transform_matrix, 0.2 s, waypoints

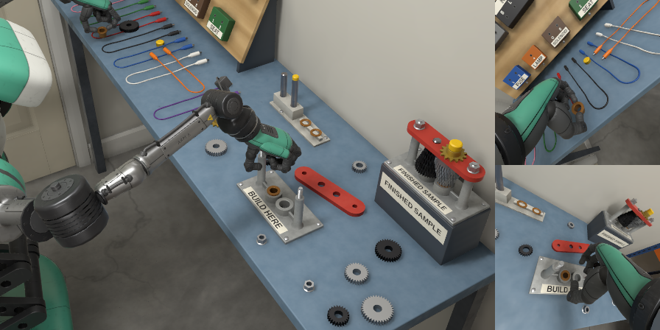R 726 -280 90, -1 0 -100, 99 -13 -1, 24, tips 17 20 107, 16 74 107, 6 44 74, -10 40 66, -21 39 60. L 486 472 34, 2 0 -100, -100 -4 -2, 13, tips 17 -27 107, 17 -65 108, 6 -44 64, -10 -41 57, -22 -41 52. Base. Camera 364 -1200 1001, 24 70 -67, 95 -31 1
right matrix: 0.129 0.992 -0.008 0.726 0.992 -0.129 0.004 -0.280 0.003 -0.008 -1.000 0.090; gripper: 0.024; thumb: 0.017 0.020 0.107; index: 0.016 0.074 0.107; middle: 0.006 0.044 0.074; ring: -0.010 0.040 0.066; little: -0.021 0.039 0.060
left matrix: 0.042 -0.999 0.021 0.486 -0.999 -0.042 0.000 0.472 0.000 -0.021 -1.000 0.034; gripper: 0.013; thumb: 0.017 -0.027 0.107; index: 0.017 -0.065 0.108; middle: 0.006 -0.044 0.064; ring: -0.010 -0.041 0.057; little: -0.022 -0.041 0.052
base: 0.000 0.000 0.000

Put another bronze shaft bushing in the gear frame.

right matrix: 0.129 0.992 -0.012 0.712 0.992 -0.129 0.003 -0.282 0.002 -0.012 -1.000 0.125; little: -0.022 0.039 0.059
left matrix: -0.010 -1.000 0.013 0.490 -1.000 0.010 0.002 0.415 -0.002 -0.013 -1.000 0.048; gripper: 0.000; thumb: 0.017 -0.030 0.105; index: 0.018 -0.058 0.105; middle: 0.006 -0.045 0.064; ring: -0.010 -0.042 0.056; little: -0.021 -0.042 0.051
